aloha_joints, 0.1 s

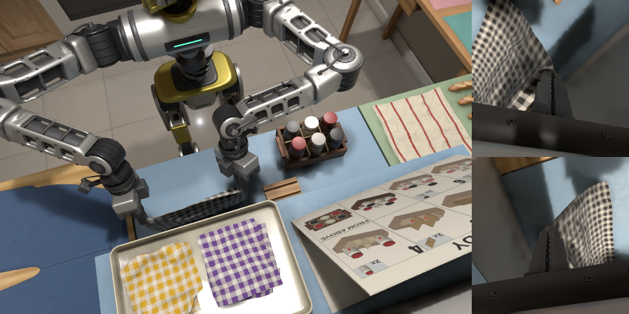R joints 121 54 -119 115 -98 66 -28, 486 -229 1094, 43 0 -90, -90 0 -43, 2. L joints 97 23 -93 106 70 -85 -156, 476 33 1075, 44 0 -90, 78 49 38, 2. Torso joints 484. Base. Camera 713 -22 1849, -38 7 -92, 28 96 -4
[1.690, 0.393, -1.621, 1.854, 1.219, -1.486, -2.722, 0.02, 2.112, 0.937, -2.078, 2.006, -1.711, 1.157, -0.488, 0.02, 0.484, 0.000, 0.000, 0.000]

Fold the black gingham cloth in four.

[1.689, 0.391, -1.621, 1.847, 1.218, -1.484, -2.727, 0.02, 2.106, 0.936, -2.079, 2.002, -1.723, 1.150, -0.485, 0.00, 0.484, 0.000, 0.000, 0.000]
